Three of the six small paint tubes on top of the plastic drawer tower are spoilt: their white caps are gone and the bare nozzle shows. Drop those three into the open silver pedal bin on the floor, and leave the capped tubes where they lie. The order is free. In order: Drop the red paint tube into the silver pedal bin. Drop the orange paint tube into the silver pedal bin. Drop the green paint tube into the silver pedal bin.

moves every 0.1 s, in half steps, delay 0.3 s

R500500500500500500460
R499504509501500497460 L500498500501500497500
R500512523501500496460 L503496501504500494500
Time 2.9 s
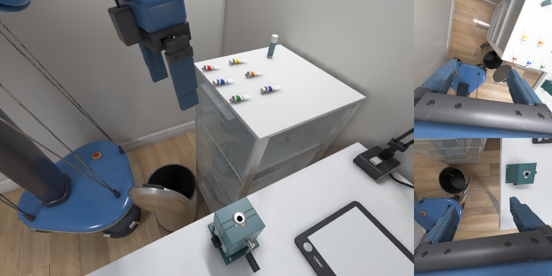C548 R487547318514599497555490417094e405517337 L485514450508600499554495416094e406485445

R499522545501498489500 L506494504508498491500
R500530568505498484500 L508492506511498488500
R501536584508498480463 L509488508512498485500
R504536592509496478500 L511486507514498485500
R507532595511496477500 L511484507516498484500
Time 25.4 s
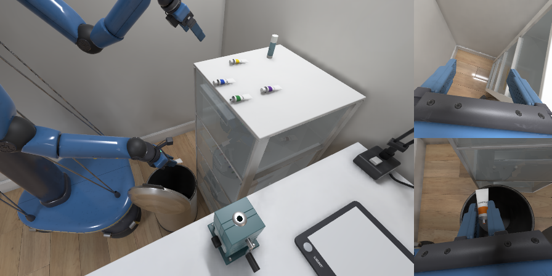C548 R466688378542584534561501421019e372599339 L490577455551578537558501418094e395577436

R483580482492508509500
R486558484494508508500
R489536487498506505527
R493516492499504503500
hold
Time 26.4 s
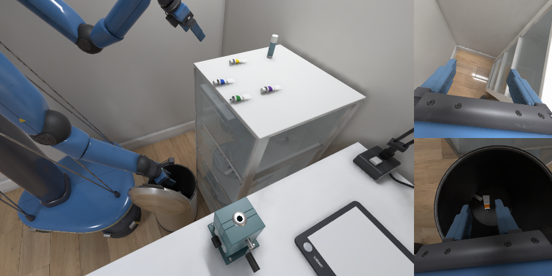C548 R461716373537590524555500416046e394599345 L490577455551578537558501418094e395577436

hold
hold
R506484504501498497500
R514466510502494493500
R520440514501492491500
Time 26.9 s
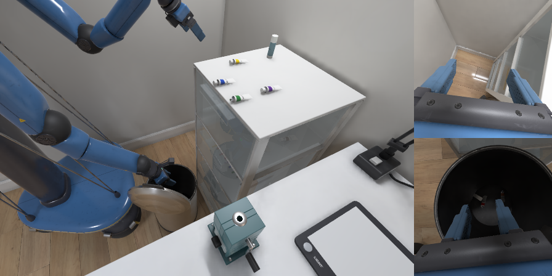C548 R461716373537590524555500416046e394599345 L490577455551578537558501418094e395577436

R524416515503492490500
R525400512504492494500
R523396507503494497500
R522394501502496499500
R521396495501498502500
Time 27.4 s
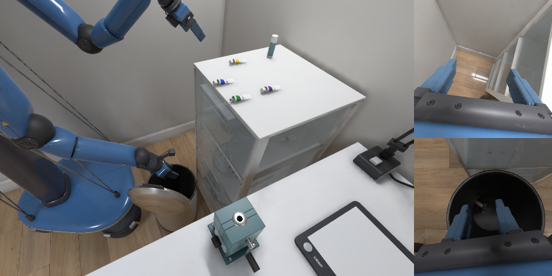C548 R466701376541587528559498420046e384599342 L490577455551578537558501418094e395577436

R521396488501500504500
R518396485501502504500
R519396481501504504500
R518396479501506502500
R517396477502506499500
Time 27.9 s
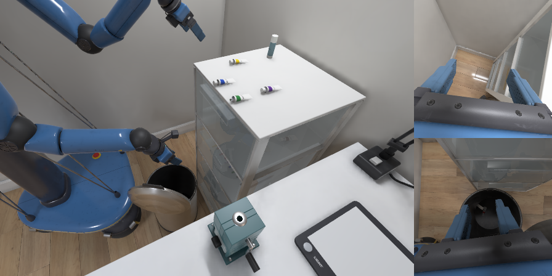C548 R471672375539587530561500421046e373599340 L490577455551578537558501418094e395577436

R516396473502506499500
R516396471502508499500
R516398471501510497500
R516398471502510495500
R515396469502510493500
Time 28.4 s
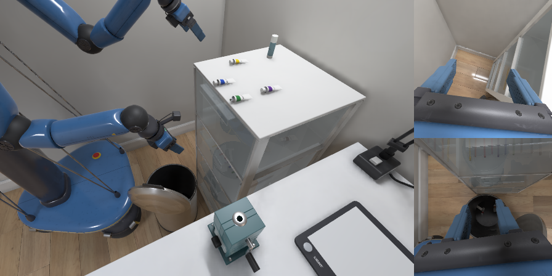C548 R475643368541587529557501418046e372599340 L490577455551578537558501418094e395577436

R515396469501512491500
R516398471503512490500
R519396470502512489500
R522398471502512487500
R529400475503510484500
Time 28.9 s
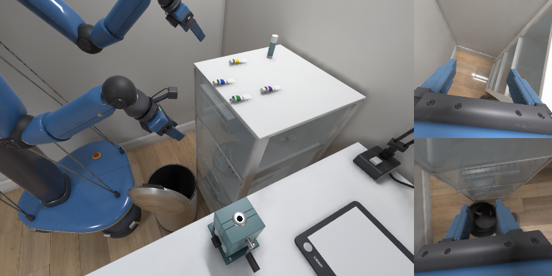C548 R479615360549583526548499412046e377599342 L490577455551578537558501418094e395577436

R537402479505508484500
R552406484506506485500
R565416492504504488500
R579430502504500492500
R586440511505496496500
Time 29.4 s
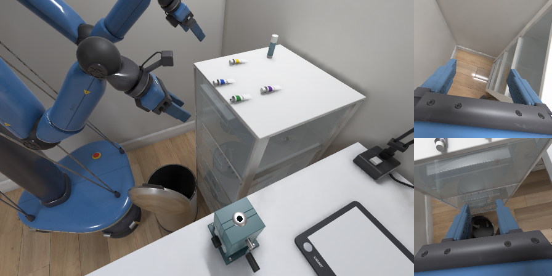C548 R487587353562574524539497408046e391599342 L490577455551578537558501418094e395577436

R584454518504494501500
R575466521503494503500
R555476517501494504500
R534486512501496504500
R515494506501498502500
